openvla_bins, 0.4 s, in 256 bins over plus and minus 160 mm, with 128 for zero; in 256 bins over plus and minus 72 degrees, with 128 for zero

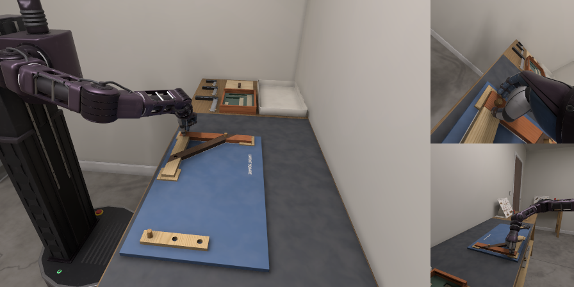R -118 -50 1042, 0 82 57, 11 -56 82, 27, tips 13 19 104, 20 59 105, 5 59 105, -8 33 55, -18 33 50. Base. Camera 1406, 1 -85 -52

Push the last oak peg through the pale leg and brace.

128 111 101 128 132 130 128 128 128 128 128 131 128 128 131 128 128 128 128 128 128 128 128 128 128
